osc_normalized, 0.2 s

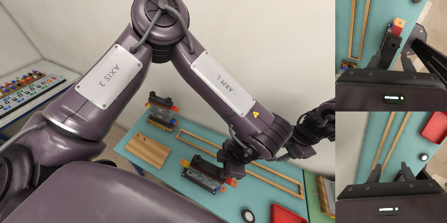R 519 -261 265, 0 0 -100, -87 -50 0, 52. L 349 -79 271, 0 0 -100, -96 -28 0, 52. Base. Camera 124 34 778, 56 31 -77, 48 -88 0

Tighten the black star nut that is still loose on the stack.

[0.000, 0.000, 0.000, 0.000, 0.000, 0.000, 0.06, 0.002, -0.065, -0.054, -0.011, 0.001, 0.122, 0.06, 0.000, 0.000, 0.000]
